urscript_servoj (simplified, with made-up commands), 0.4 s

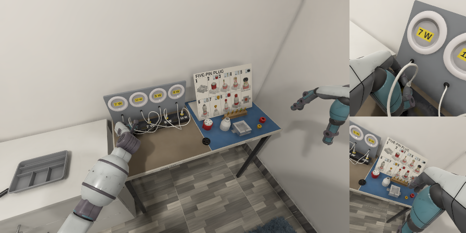R joints 18 139 -37 137 55 -10 73, 428 -477 383, 0 0 -100, 100 0 0, 119, tips 21 -14 152, 30 130 154, 6 130 155. L joints 23 19 -26 95 154 58 -59, 765 200 38, 71 -31 -63, -41 -91 -1, 0, tips 27 -45 134, 27 -71 137, 9 -56 79. Torso joints 550. Base. Head -5 46. Camera 135 -7 748, 69 -6 -72, -9 -100 0
right: servoj([0.3094, 2.4204, -0.6491, 2.3835, 0.9555, -0.1760, 1.2737])
right: rq_move(0)
right: set_thumb([0.021, -0.014, 0.152])
right: set_index([0.030, 0.130, 0.154])
right: set_middle([0.006, 0.130, 0.155])
left: servoj([0.4008, 0.3264, -0.4464, 1.6562, 2.6917, 1.0119, -1.0245])
left: rq_move(255)
left: set_thumb([0.027, -0.045, 0.134])
left: set_index([0.027, -0.071, 0.137])
left: set_middle([0.009, -0.056, 0.079])
set_torso([0.550])
set_base([0.000, 0.000, 0.0000])
set_head([-0.0871, 0.8025])

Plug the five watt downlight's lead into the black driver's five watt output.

right: servoj([0.3058, 2.4168, -0.6484, 2.3827, 0.9544, -0.1788, 1.2734])
left: servoj([0.4001, 0.3279, -0.4472, 1.6545, 2.6936, 1.0059, -1.0248])
left: set_thumb([0.028, -0.070, 0.119])
left: set_index([0.032, -0.047, 0.121])
set_base([0.000, 0.000, 0.0004])
set_head([-0.0896, 0.8024])
